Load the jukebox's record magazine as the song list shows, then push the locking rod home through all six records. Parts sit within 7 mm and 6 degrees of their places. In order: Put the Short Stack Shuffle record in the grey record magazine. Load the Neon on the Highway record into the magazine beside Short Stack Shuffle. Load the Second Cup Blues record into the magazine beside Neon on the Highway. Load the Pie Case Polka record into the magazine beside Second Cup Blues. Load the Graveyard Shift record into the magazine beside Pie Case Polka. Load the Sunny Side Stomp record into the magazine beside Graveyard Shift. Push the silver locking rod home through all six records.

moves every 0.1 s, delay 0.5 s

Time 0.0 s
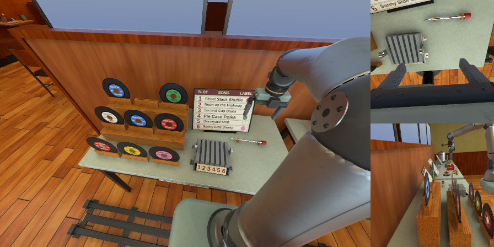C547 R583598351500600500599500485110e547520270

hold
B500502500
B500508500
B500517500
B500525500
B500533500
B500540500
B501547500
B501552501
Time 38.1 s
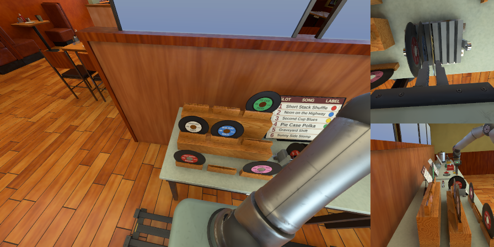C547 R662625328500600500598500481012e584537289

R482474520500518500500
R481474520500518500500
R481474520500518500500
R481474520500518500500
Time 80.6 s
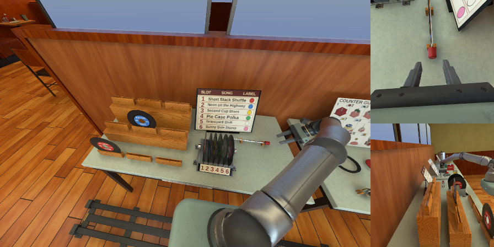C547 R648663365434574510515500599042e619594305

R488513502500501500500
R485516502
R484518501
R484518502
R486516503e495497506
R489513502
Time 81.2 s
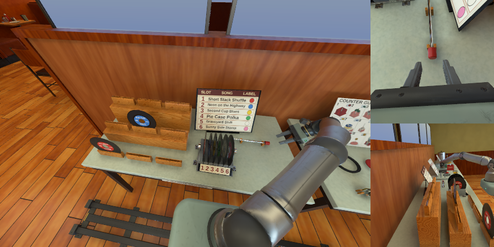C547 R646665365434574510516500599042e618592305

R491510501
R494506501
R496504501
hold
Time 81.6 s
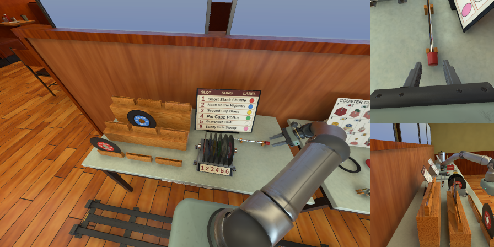C547 R639673366434574511516500599042e617590306

hold
R500500500500500500460
R500500500500500500460
R500500500500500500460
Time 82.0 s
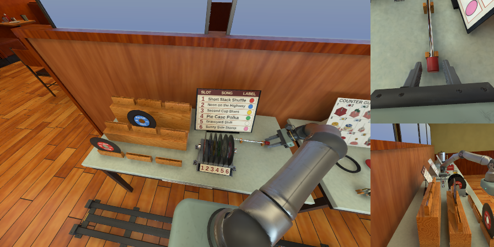C547 R636677367434574511516500599042e616590307

hold
hold
R500496500
R500491500
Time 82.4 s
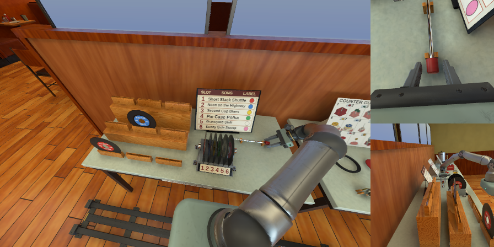C547 R636677367434574511516500599026e616589307

R500485500
R500483500
R500484500
R500488500
R500493500
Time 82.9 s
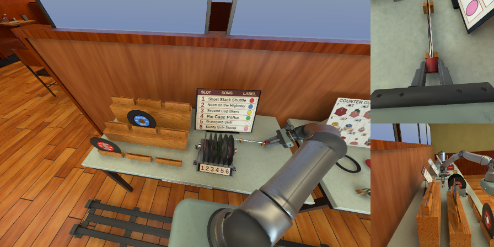C547 R636676366434575511516500599023e615588307

hold
hold
R499493493
R498487485
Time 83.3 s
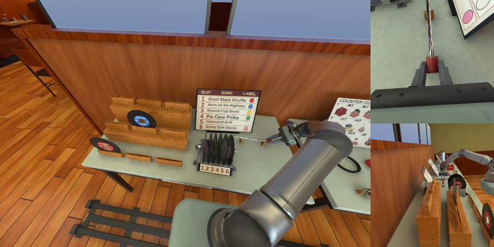C547 R636669367434575511516500599023e615584306

R497483477
R495483471
R495484464
R494487460
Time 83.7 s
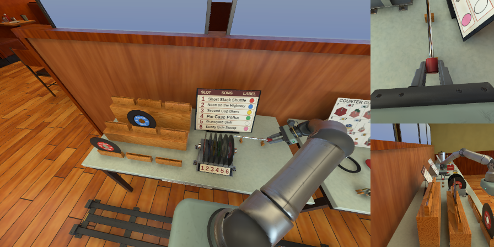C547 R635668366434575511516500599023e614582305

R495491461
R495494464
R496497470
R496499476e496489492
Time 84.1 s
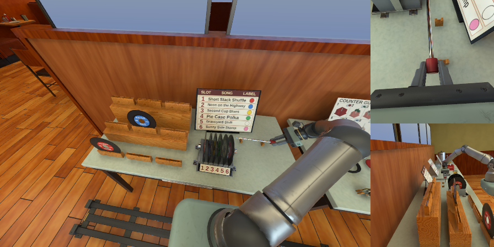C547 R634661355434575511516500599023e613569297

R497500483
R498500489
R500499494
hold
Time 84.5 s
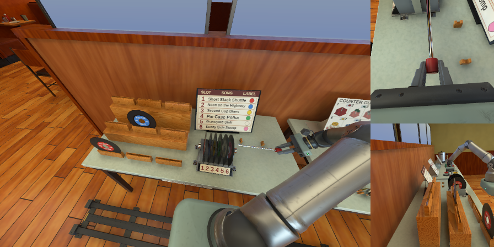C547 R632658339434575511516500599023e611560288

hold
R494500501
R488500502
R485500503
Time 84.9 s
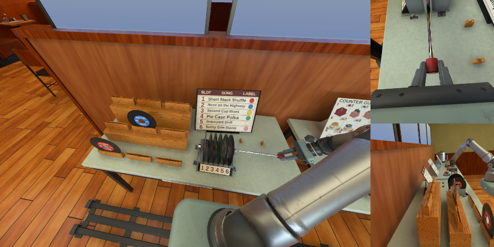C547 R630658332434575511516500599023e610557287

R485500503
R483499502
R479499503
R473500504
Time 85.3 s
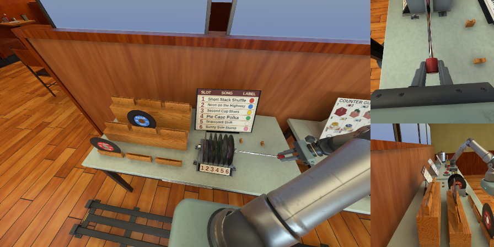C547 R629658332434575511516500599023e609556287

R467500505
R462499506
R460499506
R461499506
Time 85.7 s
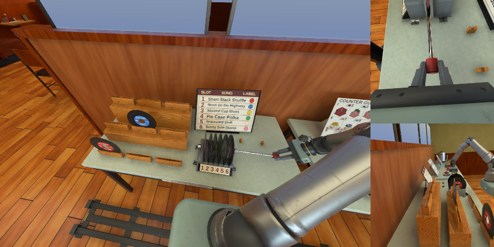C547 R621658333434575511516500599023e606553287

R461500506
R462500506
R464499506
R469499505
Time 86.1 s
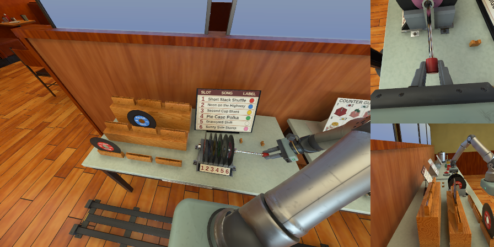C547 R606658336434575511516500599023e599547287

R475499504
R481500502
R485499502
R487499502
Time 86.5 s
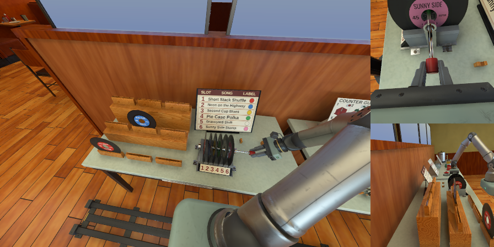C547 R589658338434575511516500599023e593542288

R489500502e494498504
R492500501
R494500501
R496499501
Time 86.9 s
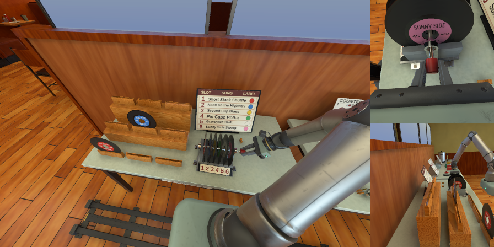C547 R579658340434575511516500599023e590540289

hold
hold
R496500501500500501519
hold
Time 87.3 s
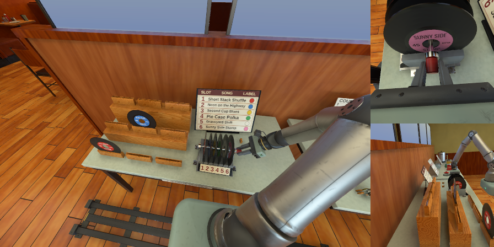C547 R575658341434575511516500599023e588540290

R499501500500500500500
hold
R503496499
R506490499
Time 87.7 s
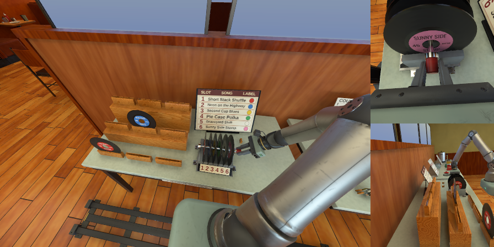C547 R574658341434574511516500599040e588540290

R511483499
R514478498
R516474497
R518473497
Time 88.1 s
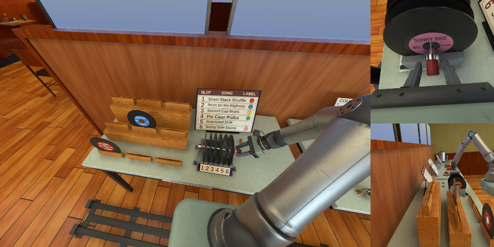C547 R574657341434574510516500599042e588539289

R517475497
R514478498
R511482498
R509486499
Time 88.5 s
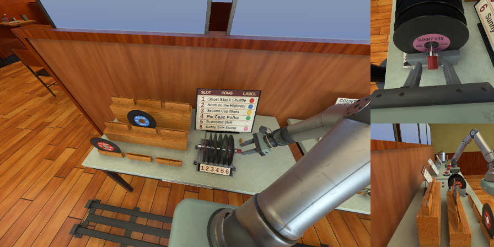C547 R580648340434574511516500599042e585536285

R505491499
R502496500
hold
hold
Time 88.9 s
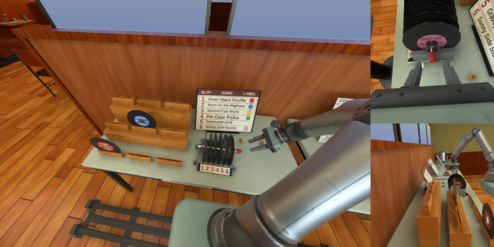C547 R586638339434575511516500599042e582533282

hold
hold
hold
hold
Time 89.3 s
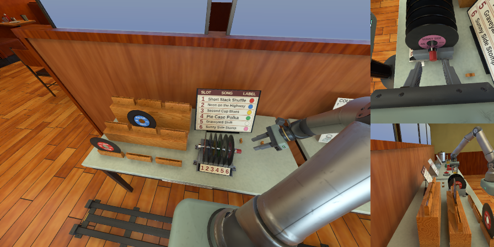C547 R588636339434574511516500599042e582532281

hold
hold
hold
hold
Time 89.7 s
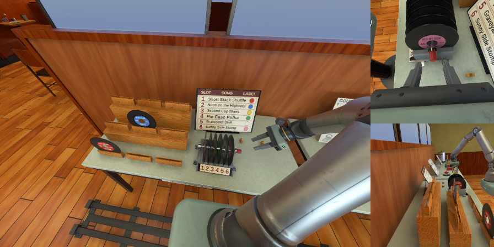C547 R588636339434574511516500599042e582532281

hold
hold
hold
hold
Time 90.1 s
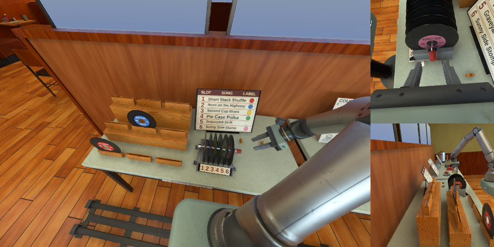C547 R588636339434574511516500599042e582532281

done
